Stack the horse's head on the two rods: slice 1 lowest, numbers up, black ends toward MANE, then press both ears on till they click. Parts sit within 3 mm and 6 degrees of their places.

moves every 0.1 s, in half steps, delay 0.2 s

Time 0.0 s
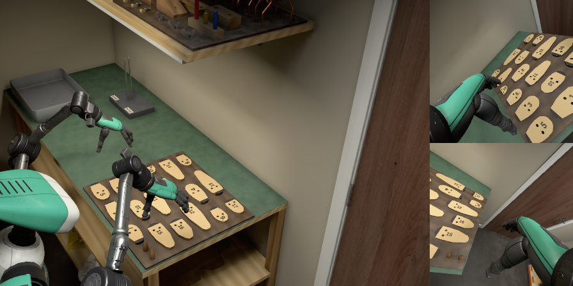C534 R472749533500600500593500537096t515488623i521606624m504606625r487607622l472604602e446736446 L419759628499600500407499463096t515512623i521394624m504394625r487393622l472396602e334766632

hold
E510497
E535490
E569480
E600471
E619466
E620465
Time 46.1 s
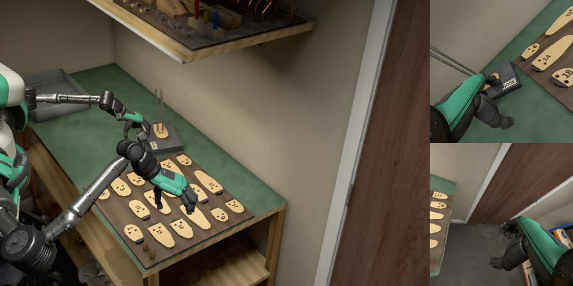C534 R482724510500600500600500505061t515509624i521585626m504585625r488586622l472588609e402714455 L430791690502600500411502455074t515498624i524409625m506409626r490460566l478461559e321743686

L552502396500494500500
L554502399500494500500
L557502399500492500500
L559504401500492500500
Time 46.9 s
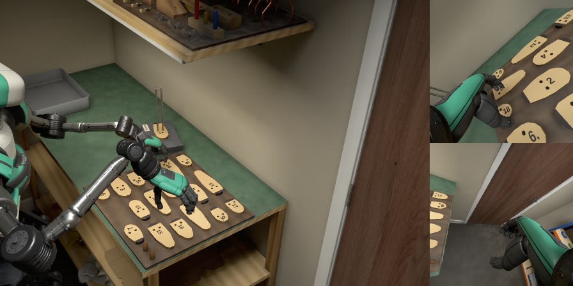C534 R482724510500600500600500505061t515509624i521585626m504585625r488586622l472588609e402714455 L453792647501600501416501446074t515498624i524409625m506409626r490460566l478461559e352763667

L532516446499496499500
L518518470
L509516483
hold
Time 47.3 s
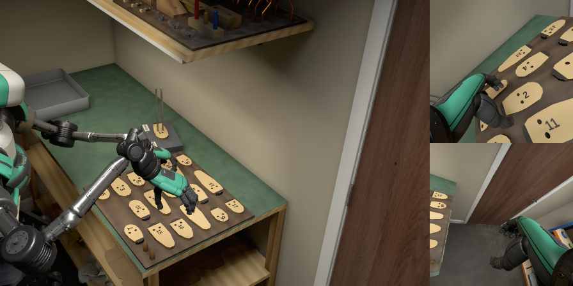C534 R482724510500600500600500505061t515509624i521585626m504585625r488586622l472588609e402714455 L462795634501600500418501443074t515498624i524409625m506409626r490460566l478461559e364764656

hold
L500500500
hold
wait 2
L499514501t500495500i500505500m500505500
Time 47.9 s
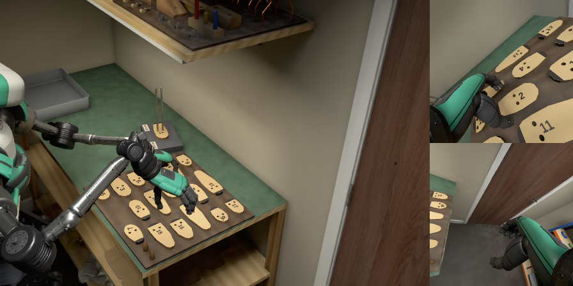C534 R482724510500600500600500505061t515509624i521585626m504585625r488586622l472588609e402714455 L463797632501600500418501443074t515498624i524409625m506409626r490460566l478461559e365765654

L499528501
L499534501503498500500i500505500m500505500
L500530500t500496500i500505500m500505500
L499524499500500500500t500496500i500505500m500505500
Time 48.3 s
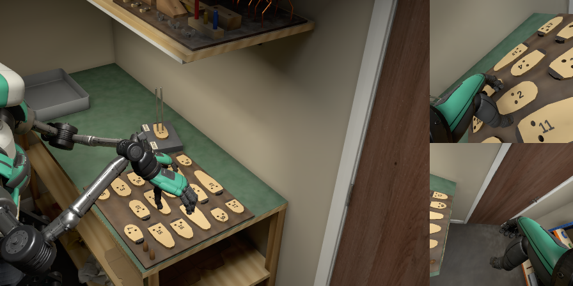C534 R482724510500600500600500505061t515509624i521585626m504585625r488586622l472588609e402714455 L463801633501600500418501443066t515494624i524413625m506413626r490460566l478461559e365766654

L500516500t500496500i500505500m500505500
L499508501t500496500i500505500m500505500
Lt500496500i500505500m500506500
L500500500t500496500i500505500m500506500
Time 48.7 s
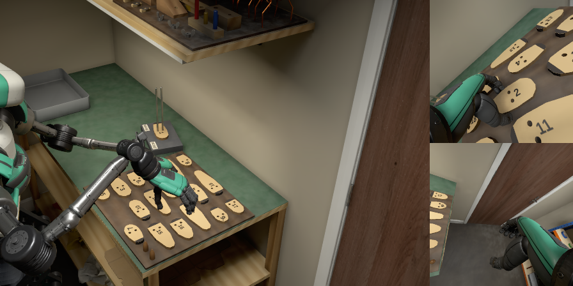C534 R482724510500600500600500505061t515509624i521585626m504585625r488586622l472588609e402714455 L463805633501600501418501443056t515490624i524419625m506419626r490460566l478461559e364767653

Lt500501500i499500500m500506500
Li500499500m500506500
Lt500495500i500503500m500502499
Lt500486499i500506499m500504498r500500498l501500498
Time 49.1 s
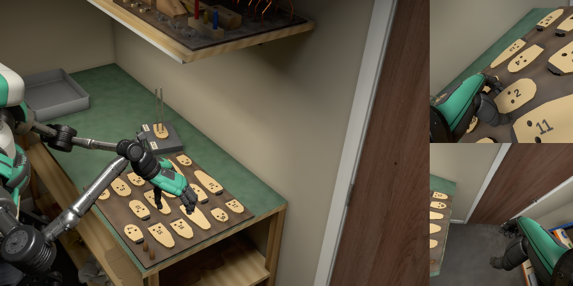C534 R482724510500600500600500505061t515509624i521585626m504585625r488586622l472588609e402714455 L463805633501600501418501443052t515490625i524421626m506425626r490460566l478461559e364767653

L500496500t501479498i499509499m500506498r500500497
L499478501m500507498r500500497l501500497
L500458500t501481497i499510498m500509497r500500497
L500448500r500500497l501500498
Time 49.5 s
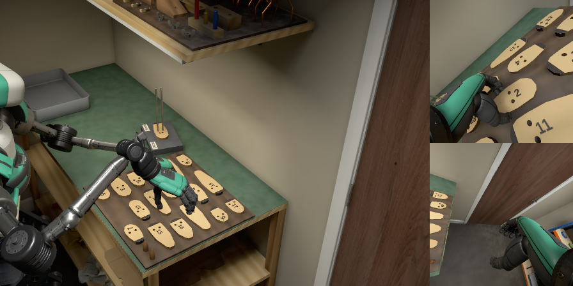C534 R482724510500600500600500505061t515509624i521585626m504585625r488586622l472588609e402714455 L463805633501600501418501443048t515487625i524423625m506426626r490460563l479461558e364767653

L499452499r500500497l501500498
L499470501i499509499m500508498r500500497l500500498
L500488500
Lr500499497l500500498
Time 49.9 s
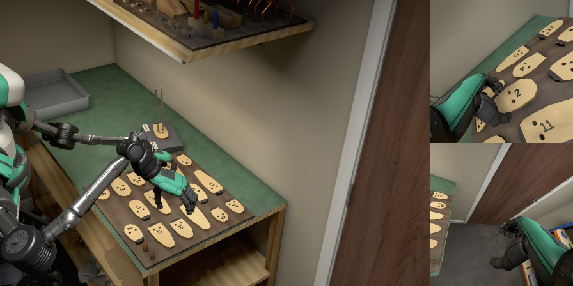C534 R482724510500600500600500505061t515509624i521585626m504585625r488586622l472588609e402714455 L463795633501600501418502443048t515488624i524423625m506426625r490460560l479461555e365765654

hold
L499496501e501494507
L494484514i499510499r500499499l500499499
L489468529500502500500
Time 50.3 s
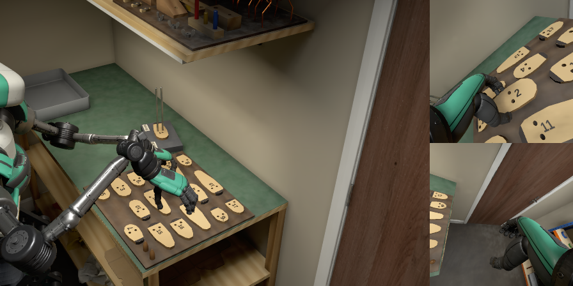C534 R482724510500600500600500505061t515509624i521585626m504585625r488586622l472588609e402714455 L463795633501600501418501443048t515487624i524423625m506426625r490459557l479461553e366765654

L478454553500506500500
L468444569500508500500r499499499l500499499
L463442582500508500500
L463440585500508500500
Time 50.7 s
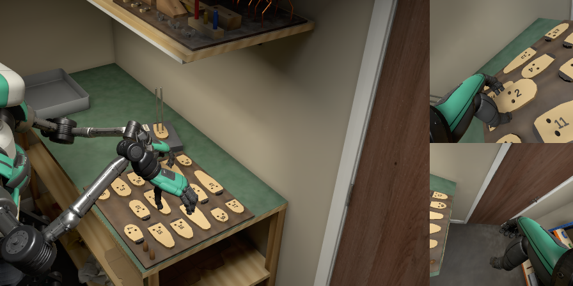C534 R482724510500600500600500505061t515509624i521585626m504585625r488586622l472588609e402714455 L459788640501600501417502445048t515487624i524423626m506426625r490459557l478459552e363763659

L465440586500508500500
L465442586500506500500
L463442587500506500500e458464549
L463442587500508500500e458460546
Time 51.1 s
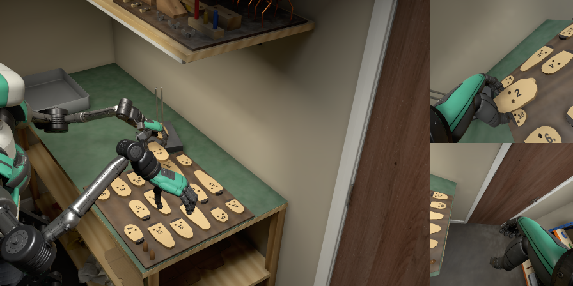C534 R482724510500600500600500505061t515509624i521585626m504585625r488586622l472588609e402714455 L452776658502600501414502450048t515487624i524423626m506426625r490458556l478459551e355758670

L466442588500508500500
L466442588500508503500
L467444589500508503500
L470444589500506500500
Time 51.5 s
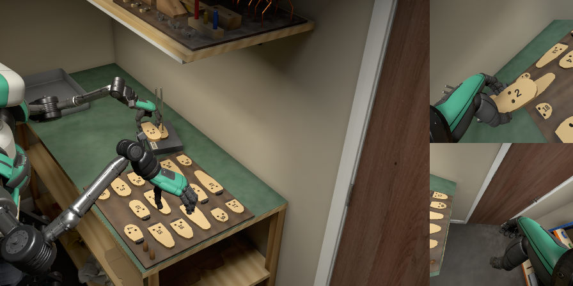C534 R482724510500600500600500505061t515509624i521585626m504585625r488586622l472588609e402714455 L444764676502600501411502454048t515487624i524423626m506426625r490458556l478459551e345751679

L472444591500506500500
L476444592500508500500
L478448595500508500500
L481450595501506499500
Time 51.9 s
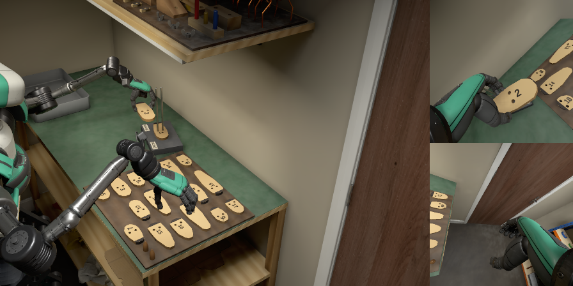C534 R482724510500600500600500505061t515509624i521585626m504585625r488586622l472588609e402714455 L438752695501600500409501459048t515487624i524423626m506426625r490458556l478459551e339743684

L484452593501506499500
L487458587500506500500
L489470572501506501500
L493482555
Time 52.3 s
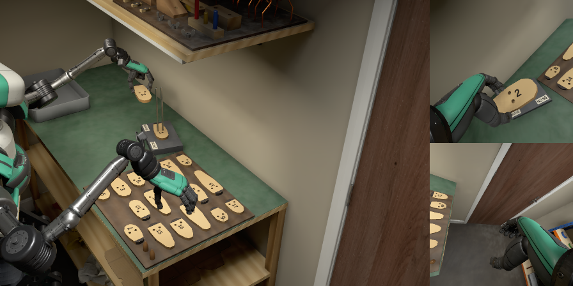C534 R482724510500600500600500505061t515509624i521585626m504585625r488586622l472588609e402714455 L434742714502600500407502464048t515487624i524423626m506426625r490458556l478459551e340737686

L497494535501502499500
L498500521
hold
hold
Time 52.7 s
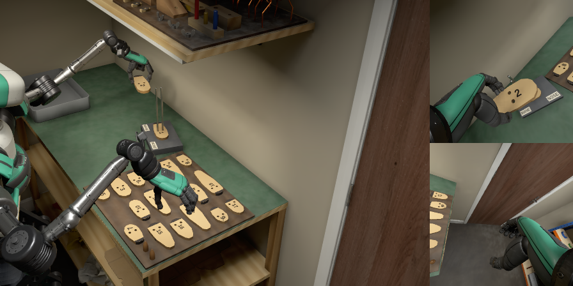C534 R482724510500600500600500505061t515509624i521585626m504585625r488586622l472588609e402714455 L432739725502600500406502467048t515487624i524423626m506426625r490458556l478459551e343733686

L500500500
hold
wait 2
L518500499500502500500
L538502503t502481497r500499500
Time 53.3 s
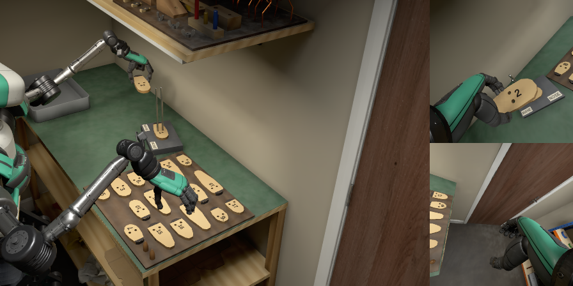C534 R482724510500600500600500505061t515509624i521585626m504585625r488586622l472588609e402714455 L432739726502600501406502467048t515487624i524423626m506426625r490458556l478459551e343733686

L555502504500502500500
L562504506500502500500
L562504506500502500500
L554504505501502501500
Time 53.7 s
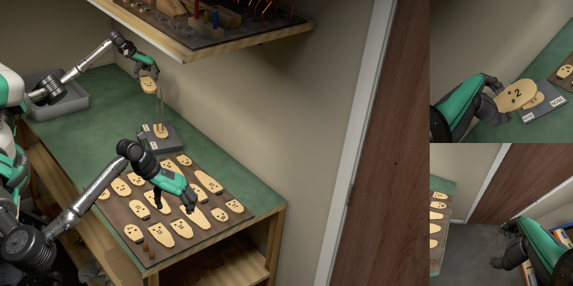C534 R482724510500600500600500505061t515509624i521585626m504585625r488586622l472588609e402714455 L440740726502600500405502468048t515487624i524423626m506426625r490457556l478459551e350732685

L534506502
L515512502
L504516502
L500516500
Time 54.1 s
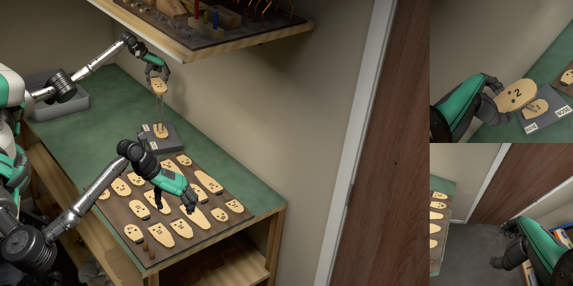C534 R482724510500600500600500505061t515509624i521585626m504585625r488586622l472588609e402714455 L450741727501600500405501469048t515487624i524423626m506426625r490457556l478459551e361727680

L500510500
hold
hold
hold
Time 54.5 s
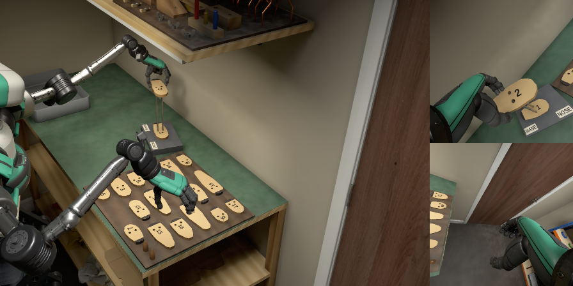C534 R482724510500600500600500505061t515509624i521585626m504585625r488586622l472588609e402714455 L450744728501600501405501469048t515487624i524423626m506426625r490457556l478459551e361728680

hold
L500508500
L500526500
L500550500
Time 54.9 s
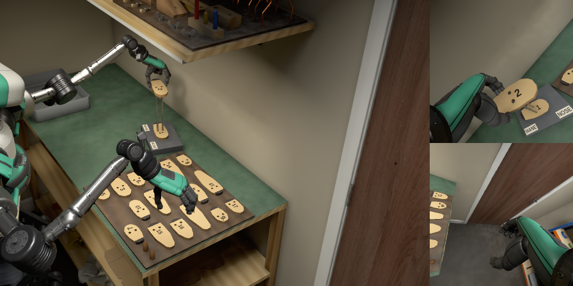C534 R482724510500600500600500505061t515509624i521585626m504585625r488586622l472588609e402714455 L450744727501600501405501469048t515487624i524423626m506426625r490457556l478459551e361728680

L500574500
L500586500
L500590500
L500590500
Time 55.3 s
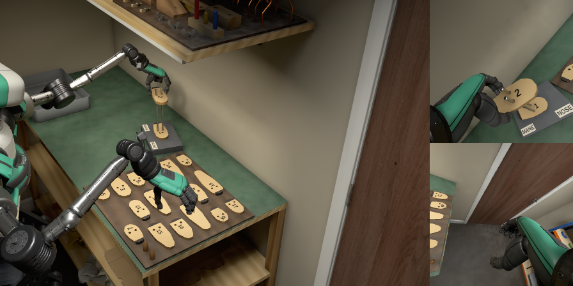C534 R482724510500600500600500505061t515509624i521585626m504585625r488586622l472588609e402714455 L450756727501600501405501469048t515487624i524423626m506426625r490457556l478459551e359733680

L500594500
L500594500
L500592500
L500582500
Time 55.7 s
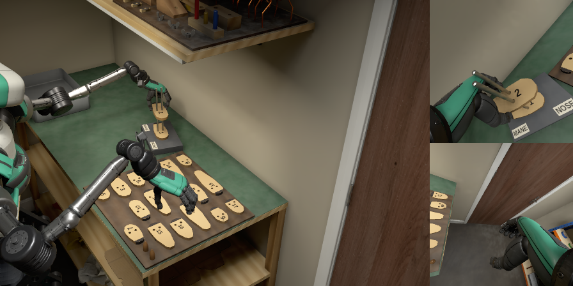C534 R482724510500600500600500505061t515509624i521585626m504585625r488586622l472588609e402714455 L450776728501600500405501469048t515487624i524423626m506426625r490457556l478459551e356741679

L500570500
L500554500
L500542500
L500526500500502500500
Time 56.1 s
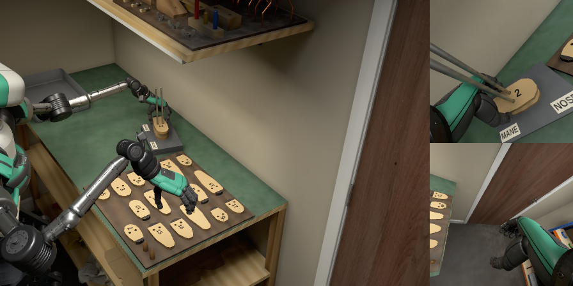C534 R482724510500600500600500505061t515509624i521585626m504585625r488586622l472588609e402714455 L450792728501600500405501469048t515487624i524423626m506426625r490457556l478459551e356747677

hold
L500500500
hold
hold
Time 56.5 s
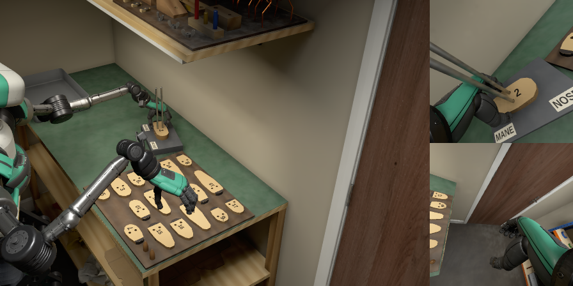C534 R482724510500600500600500505061t515509624i521585626m504585625r488586622l472588609e402714455 L450797728501600500405501470048t515487624i524423626m506426625r490457556l478459551e357748675

Lt500491499i500505499m500505499
L500502500t500501500i500501500m500501500
Li500499500m500499500
Lt500501500i500498500m500498500
Lt500501500i500497500m500497500
L499496501t500502500i500497500m500497500
L494480505t500507500i500492500m500489500r500501504l500500502
L487462512501498499500t500508500i500490500m500487500l500501503
L461454514501494499500t500505500r500503504l501502506
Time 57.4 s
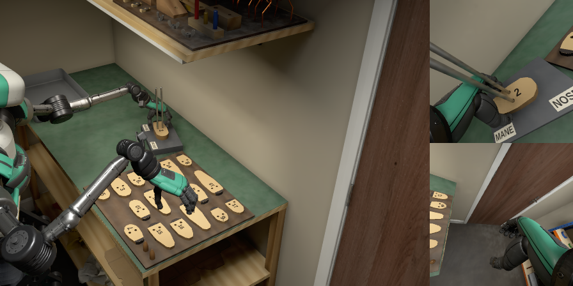C534 R482724510500600500600500505061t515509624i521585626m504585625r488586622l472588609e402714455 L450797728501600500405501470056t515491624i524419626m506422625r490457556l478459551e357748675

L432458508500492500500t500501500r500501505
L410470493499492501500r500501505l500500503
L404482471497492500500r500500504l500500502
L414492441499494499500
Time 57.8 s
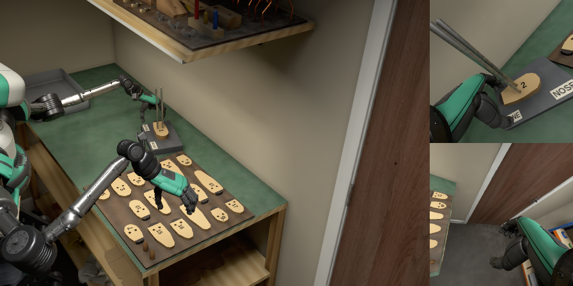C534 R482724510500600500600500505061t515509624i521585626m504585625r488586622l472588609e402714455 L440788730501600501406502466072t515497624i524410626m506410625r490460562l478461557e347749679

L432498416500494500500l501500501
L451504401499492501500r500500501l501500501
L463508396499492501500
L471508394499492501500
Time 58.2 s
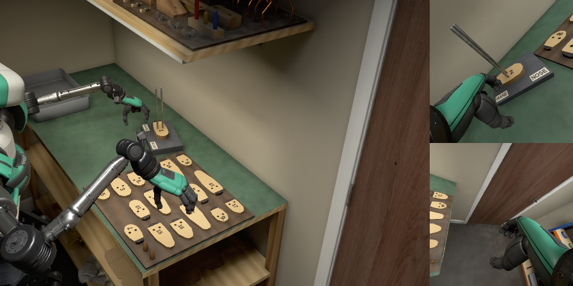C534 R482724510500600500600500505061t515509624i521585626m504585625r488586622l472588609e402714455 L424787716502600502408502461072t515497624i524410626m506410625r490460565l478461559e322748683

L477508391499492501500
L483508392497492500500
L487508390497492500500
L491506392499494501500e505518490
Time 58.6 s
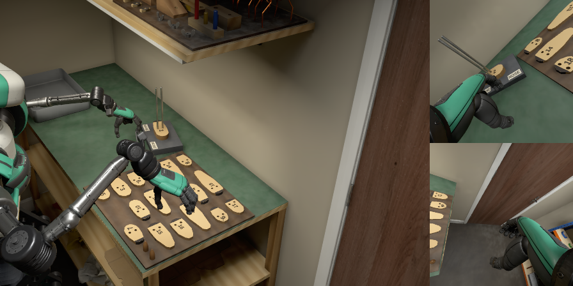C534 R482724510500600500600500505061t515509624i521585626m504585625r488586622l472588609e402714455 L419788694501600502410502455072t515497624i524410626m506410625r490460566l479461559e312749682

L493506391499494501500e515522489
L494506392499492501500
L495508391499492501500
L497508392500494500500
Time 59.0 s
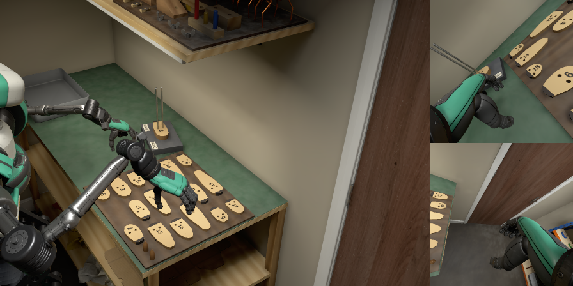C534 R482724510500600500600500505061t515509624i521585626m504585625r488586622l472588609e402714455 L417790671501600501413502451072t515497624i524410626m506410625r490460566l479461559e312753679

L497510392500494500500
L497514395500492500500
L499516401499494501500
L500518422497496500500
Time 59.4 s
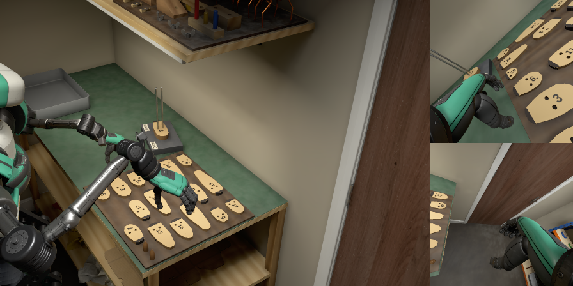C534 R482724510500600500600500505061t515509624i521585626m504585625r488586622l472588609e402714455 L417792649501600501416502446072t515497624i524410626m506410625r490460566l479461559e319763674

L500518446500496500500
L499520469
L499518484
hold
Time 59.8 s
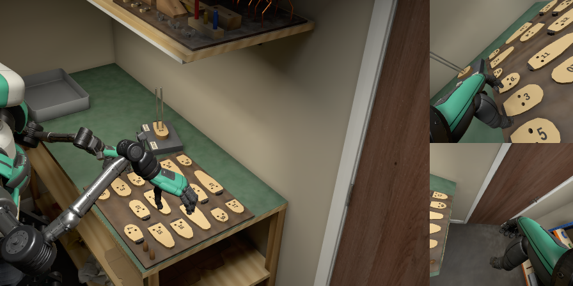C534 R482724510500600500600500505061t515509624i521585626m504585625r488586622l472588609e402714455 L417795634501600501418502443072t515497624i524410626m506410625r490460566l479461559e327772665

hold
L500500500
hold
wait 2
L499514499t500495500i500504500m500505500
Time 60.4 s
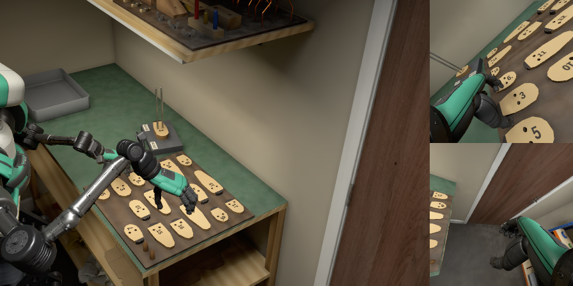C534 R482724510500600500600500505061t515509624i521585626m504585625r488586622l472588609e402714455 L417797633501600501418502443072t515497624i524410626m506410625r490460566l479461559e327773664

L500528497499500499500
L500534497t500495500i500504500m500505500
L499530499t500495500i500504500m500505500
L500522500t500495500i500504500m500505500
